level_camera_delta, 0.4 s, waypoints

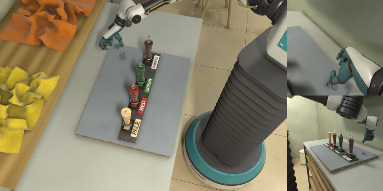R -156 1047 898, 7 95 -31, -98 0 -20, 27, tips 16 18 107, 16 76 108, 6 44 74, -10 40 66, -22 39 59. Base. Camera 1162, 0 86 52, 100 0 0

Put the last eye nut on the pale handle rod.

R542547538493481498501t500501500i500500500m500500500r500500499l500500500 B500500500
